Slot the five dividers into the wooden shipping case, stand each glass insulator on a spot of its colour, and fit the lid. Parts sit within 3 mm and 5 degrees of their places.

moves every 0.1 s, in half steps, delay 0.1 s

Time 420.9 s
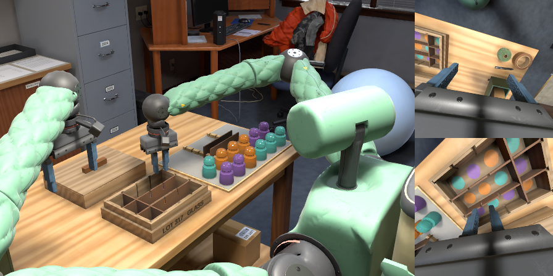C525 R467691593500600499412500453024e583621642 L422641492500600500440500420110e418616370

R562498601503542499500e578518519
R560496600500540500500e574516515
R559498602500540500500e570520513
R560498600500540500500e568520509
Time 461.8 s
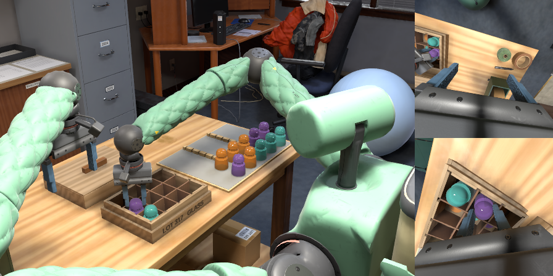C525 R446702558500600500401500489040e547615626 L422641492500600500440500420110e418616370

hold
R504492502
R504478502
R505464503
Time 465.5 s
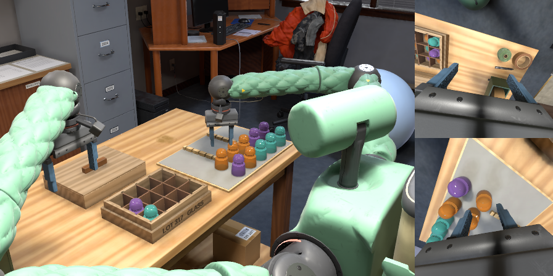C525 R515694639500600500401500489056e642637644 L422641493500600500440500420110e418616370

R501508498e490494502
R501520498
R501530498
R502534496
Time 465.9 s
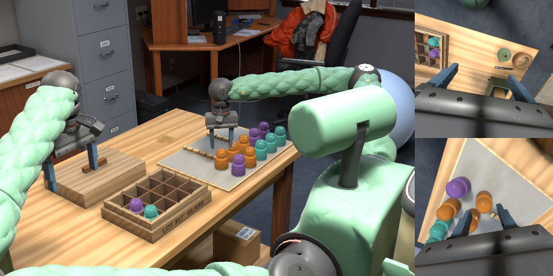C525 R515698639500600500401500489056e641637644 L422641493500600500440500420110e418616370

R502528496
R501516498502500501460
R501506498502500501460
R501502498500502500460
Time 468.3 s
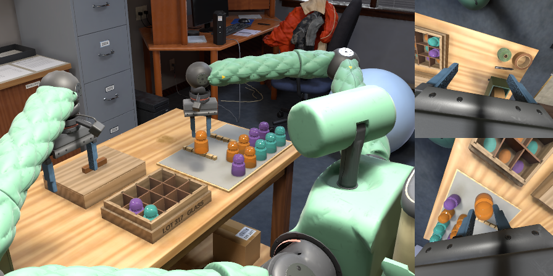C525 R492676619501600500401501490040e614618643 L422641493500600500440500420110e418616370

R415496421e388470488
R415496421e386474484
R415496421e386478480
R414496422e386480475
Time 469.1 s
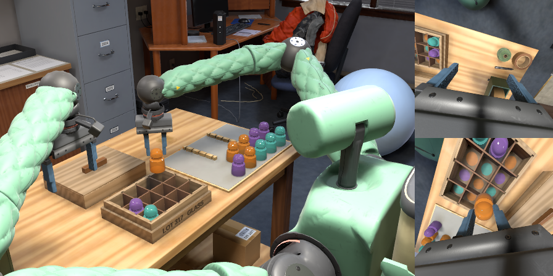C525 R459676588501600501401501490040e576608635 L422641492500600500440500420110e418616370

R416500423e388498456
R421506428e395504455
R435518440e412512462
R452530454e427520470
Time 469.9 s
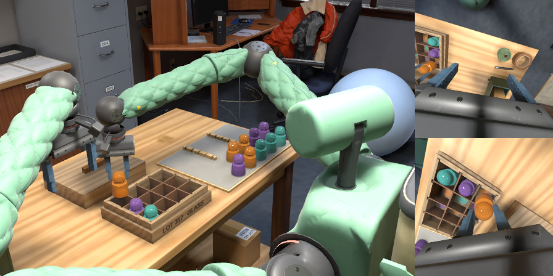C525 R434685566500600501401501490040e546609623 L422641493500600500440500420110e418616370

hold
hold
hold
hold
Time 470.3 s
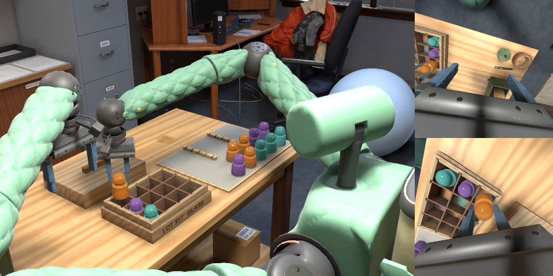C525 R434685566500600501401500489040e546609622 L422641492500600500440500420110e418616370

R505496503
R506496506
hold
hold
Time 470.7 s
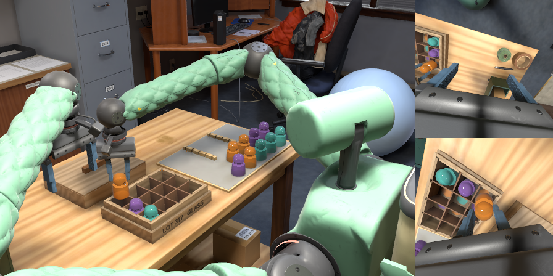C525 R434685567500600500401500490040e546609623 L422641492500600500440500420110e418616370

hold
R503508499
R503520499
R503526499
R504526500
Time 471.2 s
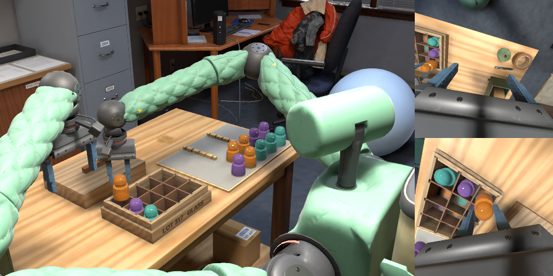C525 R434687567500600501401500489040e546610623 L422641492500600500440500420110e418616370

R504534500
R503542499e481526501
R502546501e479526500
R502540501e481526501
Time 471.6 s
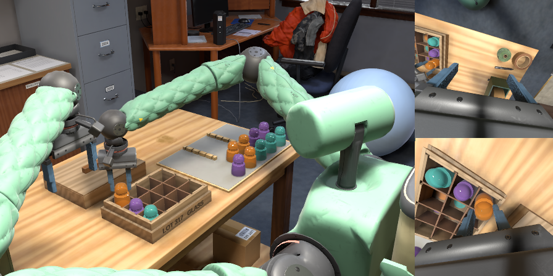C525 R434697567500600501401501489040e544614624 L422641492500600500440500420110e418616370

R504528500e486522501
R504516500
R504506500
hold
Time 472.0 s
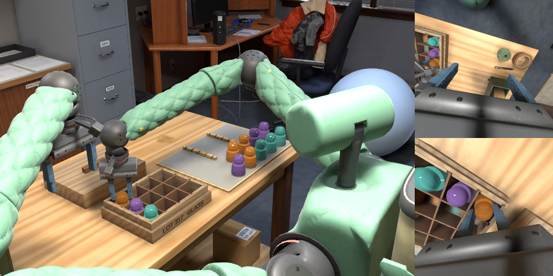C525 R434702567500600501401500490040e543616624 L422641492500600500440500420110e418616370

hold
hold
R502496501
hold
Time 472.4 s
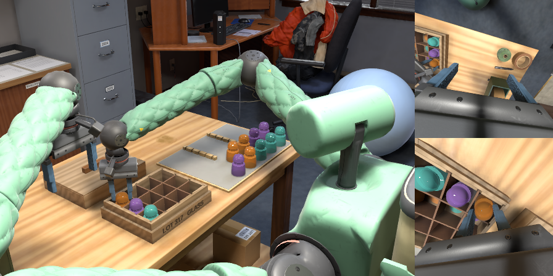C525 R434702567501600501401501489040e543616624 L422641492500600500440500420110e418616370

hold
hold
R504498500500500500516
hold
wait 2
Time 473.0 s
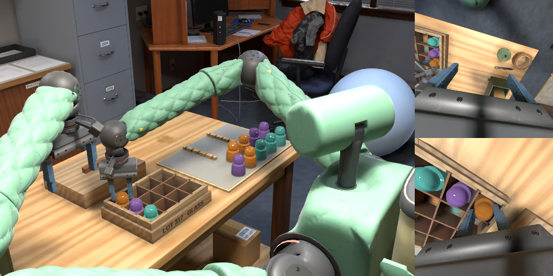C525 R434702567501600501401501490056e543616624 L422641492500600500440500420110e418616370

R502496501
R502484501
R503466499499500502500
R516452508
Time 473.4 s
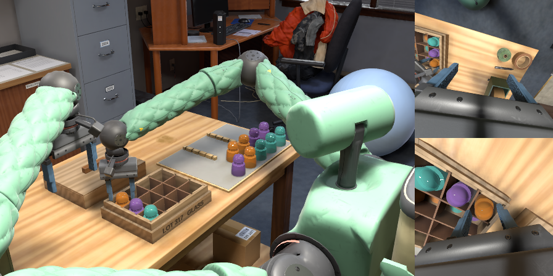C525 R434701567501600501401501489056e544615624 L422641492500600500440500420110e418616370

R533448518
R560454537e556484523
R584470552
R598482562
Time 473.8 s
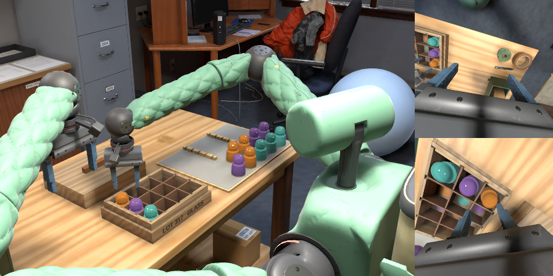C525 R440693571500600500401500489056e551612627 L422641492500600500440500420110e418616370

R603492562
R605496563e599514539
R603498562e600514533
R602496564e604518531
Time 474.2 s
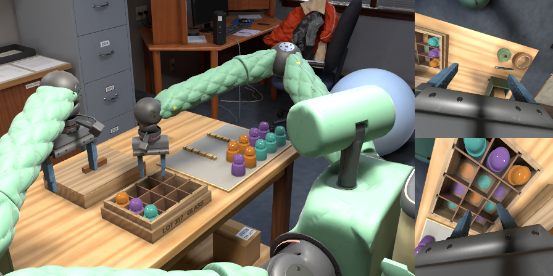C525 R463691585500600500401500490056e580613638 L422641493500600500440500420110e418616370

R601498561e603524528
R604498565e607528525
R601498561e605532520
R600498563e607538516
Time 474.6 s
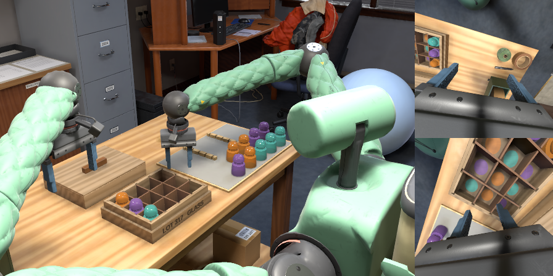C525 R484691598500600500401500490056e604618643 L422641492500600500440500420110e418616370

R602498564e610538511
R603498562e608542506
R602496559e606544500
R601498561e605548495
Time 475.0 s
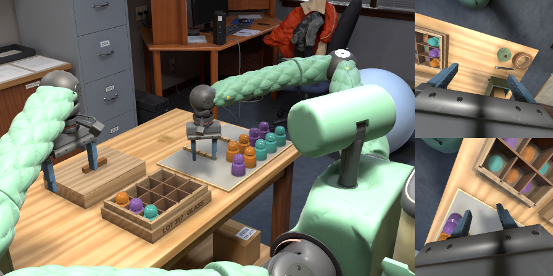C525 R502691609500600500401500489056e623624644 L422641493500600500440500420110e418616370

R598500562e602550491
R594502557e595552487
R581504548e577548487 L501498498
R559508534e553534490
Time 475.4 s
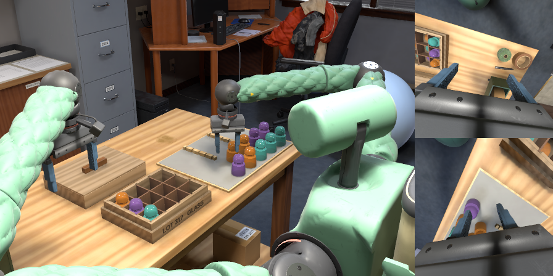C525 R524691623499600500401499489056e651638641 L423641493500600500440500420110e418616370

R534510521e525520495
R518508509
hold
R501498498
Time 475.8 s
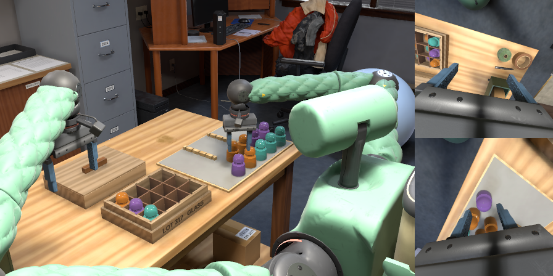C525 R531694627500600500401500489056e656642640 L422641493500600500440500420110e418616370

hold
hold
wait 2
R498496495
R497496494
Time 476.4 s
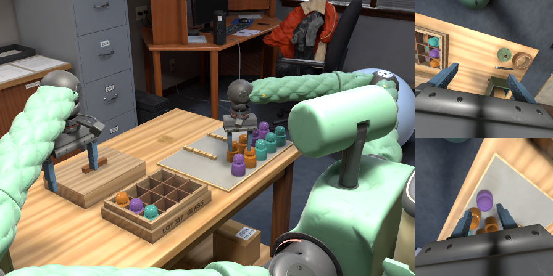C525 R531694627500600500401500490056e656641640 L422641493500600500440500420110e418616370

hold
hold
hold
R501508498
R501520498
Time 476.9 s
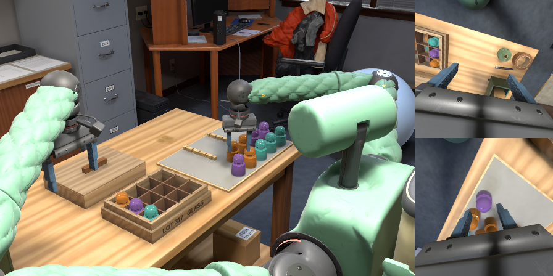C525 R530694627500600500401500490056e656641641 L422641493500600500440500420110e418616370

R501530498
R501532498
R501526498
R501516498500500500460
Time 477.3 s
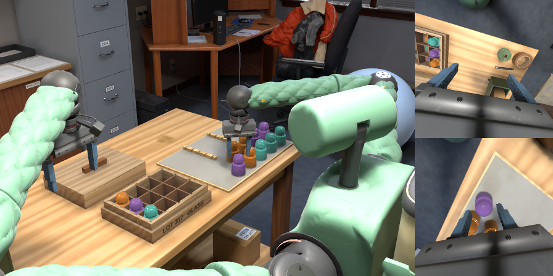C525 R530701627500600500401500490056e656643641 L422641493500600500440500420110e418616370

R502506496500500500460
R502502496500500500460
R501498498502500501460
hold
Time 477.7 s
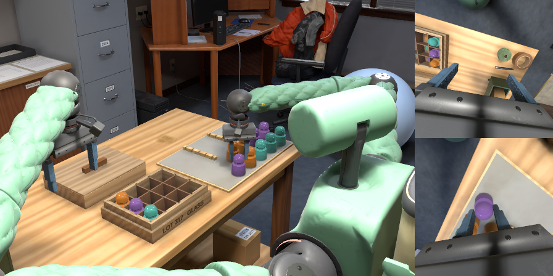C525 R530702627500600500401500490040e656644641 L422641493500600500440500420110e418616370

hold
hold
hold
R501478498
R499454497
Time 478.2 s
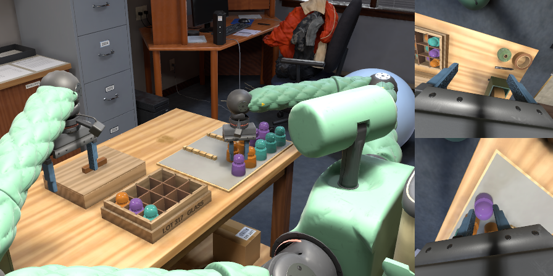C525 R530701627500600500401500490040e656644641 L422641493500600500440500420110e418616370

R498422495500500500500e487470500
R493400492e479458500
R475398482e460446503
R453416470
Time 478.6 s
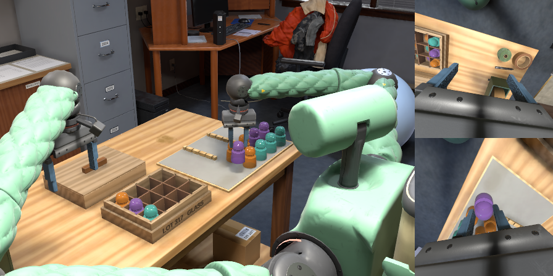C525 R529687626500600500401500490040e655640640 L423640493500600500440500420110e418616370

R426440456
R409464449
R400482442e383438510
R396492440e375440505
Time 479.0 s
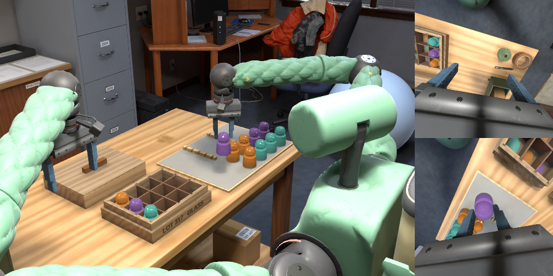C525 R513676618500600500401500490040e640628642 L422641493500600500440500420110e418616370

R399494439e375450501
R399496439e373456496
R397496438e370458489
R398496441e372466486
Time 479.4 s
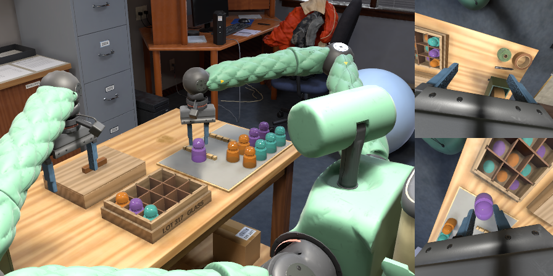C525 R489676604501600500401501490040e610614642 L422641493500600500440500420110e418616370

R400498442e373474482
R398498441e372478477
R400496444e376482472
R397496443e374486469
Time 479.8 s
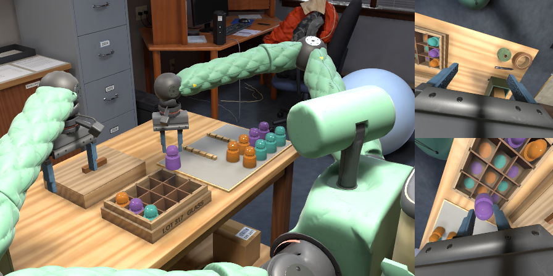C525 R468676592501600500401501490040e585608637 L422641492500600500440500420110e418616370

R399498443e377492466
R405504445e384498463
R421518453e399508469
R441532466e421518478
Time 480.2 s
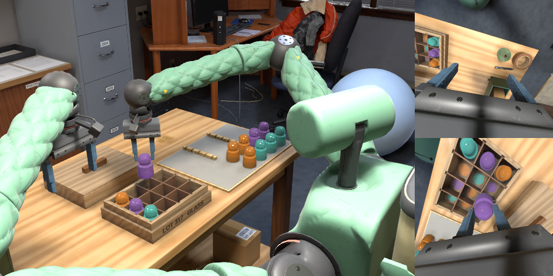C525 R448678581501600500401501490040e564606630 L422641492500600500440500420110e418616370

R469536486e448524491
R493528496e471524498
R502514501e484516500
Re485510499
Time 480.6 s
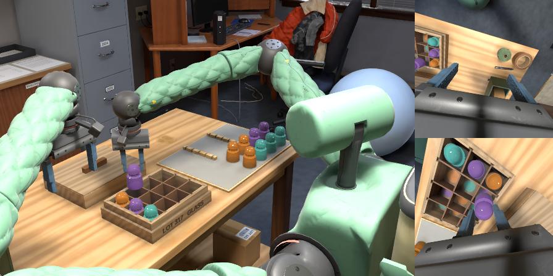C525 R443685579500600500401500490040e558609629 L422641493500600500440500420110e418616370

hold
hold
hold
hold
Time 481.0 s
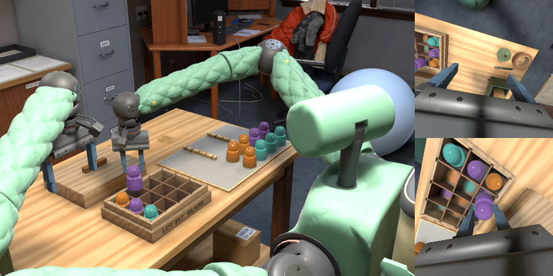C525 R443685578500600500401500490040e558609629 L422641492500600500440500420110e418616370

R505496503
R507496504
hold
R504496502
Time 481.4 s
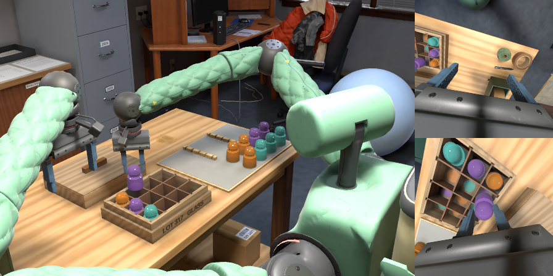C525 R444685579500600500401500490040e559609629 L422641492500600500440500420110e418616370

hold
hold
R503508499
R504518500
R504526500
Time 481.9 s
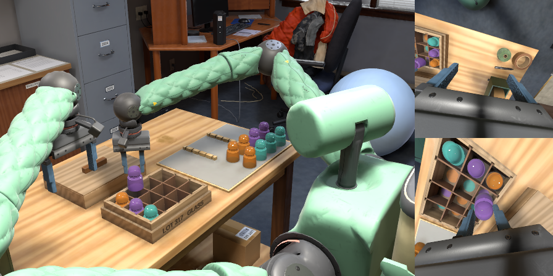C525 R444686579500600500401500490040e558609629 L422641492500600500440500420110e418616370

R504526502
R502534501
R502544501e479524500
R503546499e479524500
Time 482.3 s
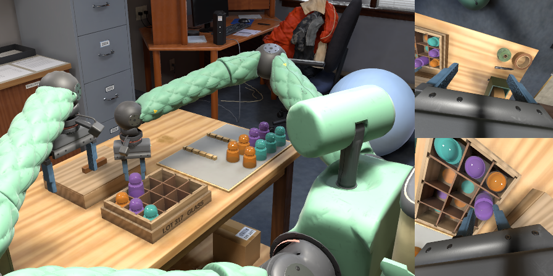C525 R444694579500600500401500490040e557612630 L422641492500600500440500420110e418616370

R503540499e481524501
R503528499e483524502
R504518502e486518501
R504506502
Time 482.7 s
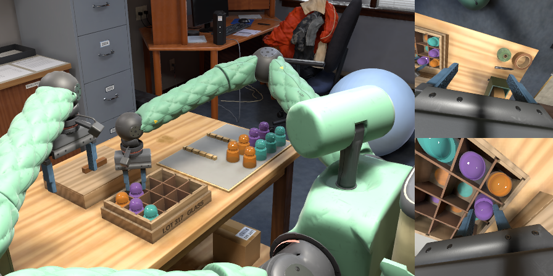C525 R444702579500600500401500490040e556616631 L422641492500600500440500420110e418616370

hold
hold
hold
R503500499500500500516
hold
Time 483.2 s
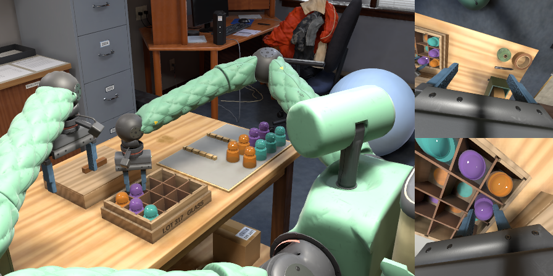C525 R444702579500600500401500490040e555616631 L422641492500600500440500420110e418616370

hold
hold
R504486502
R504468502
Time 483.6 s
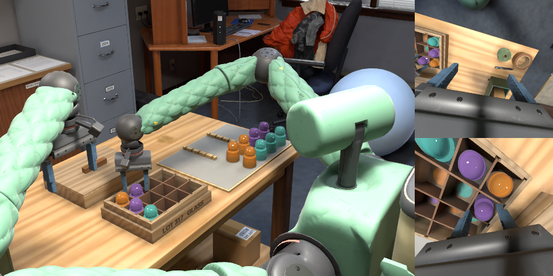C525 R444702579500600500401500490056e556616631 L422641492500600500440500420110e418616370

R511454508
R526448519
R547454539e548492517
R568466559e572500527
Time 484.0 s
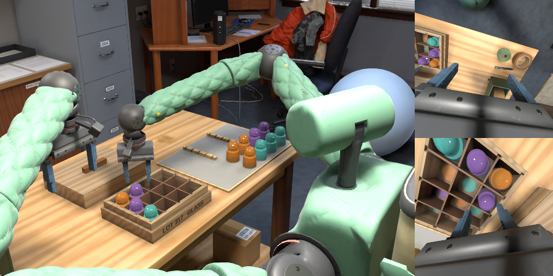C525 R448693583500600501401500490056e563613633 L422641492500600500440500420110e418616370

R584480572e585510532
R589490579e593518534
R591496580e594522532
R590498578e594524528
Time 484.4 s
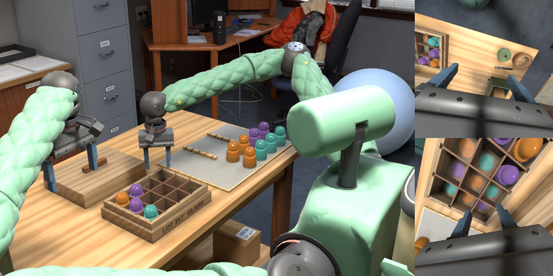C525 R466691599500600500401500490056e584615640 L422641492500600500440500420110e418616370

R588496577e592526522
R588496577e593530521
R588498577e591530517
R590498578e593532513
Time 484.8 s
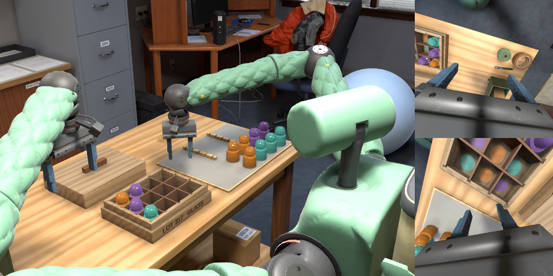C525 R481691612500600500401500489056e600618643 L422641492500600500440500420110e418616370

R588498577e587534508
R590498578e588536504
R588498577e586536501
R588496577e581538498
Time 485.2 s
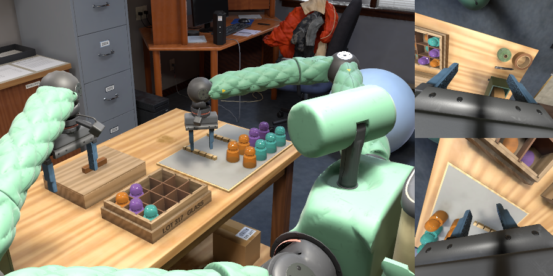C525 R501691630500600500401500490056e627627645 L422641493500600500440500420110e418616370

R588496577e582540496
R587498574e576540493
R581502569e564536491
R572506561
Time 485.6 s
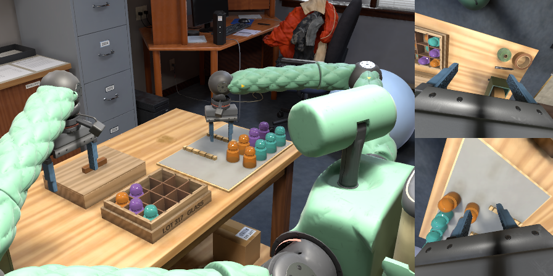C525 R519691646500600500401500489056e646636643 L423641493500600500440500420110e418616370

R552506546
R534508530
R517508514
hold
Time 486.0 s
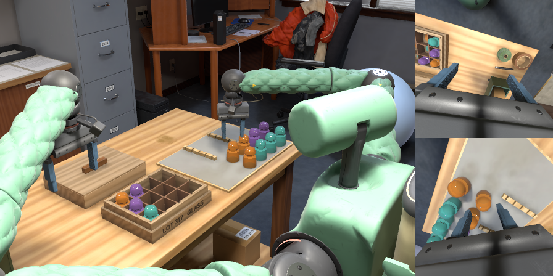C525 R527693653500600500401500490056e653640641 L422641493500600500440500420110e418616370

R501498498
hold
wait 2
R500496496
R498496495
